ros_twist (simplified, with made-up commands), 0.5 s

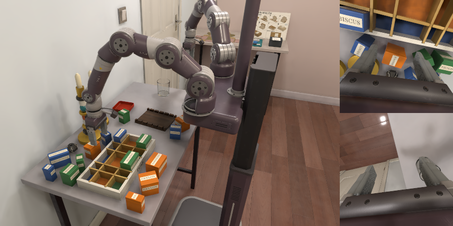R 351 -547 239, 0 0 -100, 0 100 0, 94. L 483 299 123, 0 0 -100, -9 100 0, 79. Base. Camera -167 996 813, 33 -78 -53, -92 -40 1

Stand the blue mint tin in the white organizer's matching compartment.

right_twist: {linear: {x: 0.004, y: 0.005, z: 0.001}, angular: {x: -0.01, y: 0.00, z: 0.00}}
right_gripper: {position: 0.094}
left_twist: {linear: {x: 0.004, y: 0.004, z: -0.003}, angular: {x: 0.00, y: 0.01, z: 0.00}}
left_gripper: {position: 0.079}
cmd_vel: {linear: {x: 0.135, y: 0.168}, angular: {z: 0.097}}
